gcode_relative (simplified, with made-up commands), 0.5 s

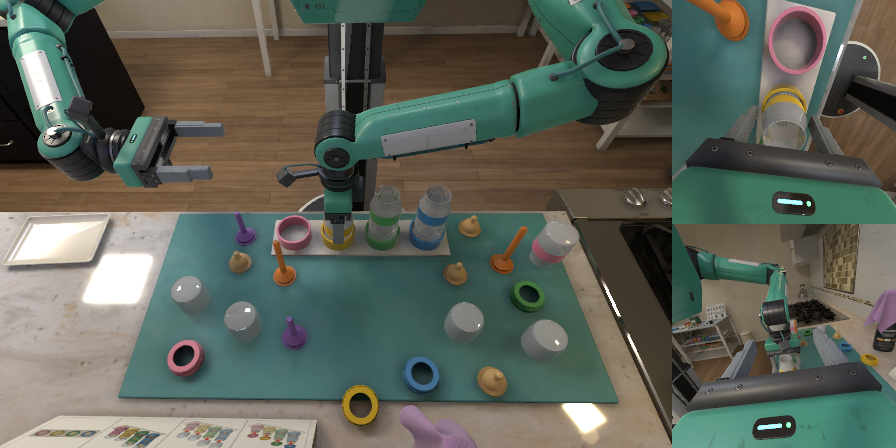R 479 -235 285, 0 100 0, 100 0 0, 84. L 452 -42 72, -1 -1 -100, -100 0 1, 76. Base. Camera 905 -28 668, -60 -3 -80, -2 100 -2

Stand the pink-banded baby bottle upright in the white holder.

T2 G91 G1 X1.5 Y13.6 Z86.3
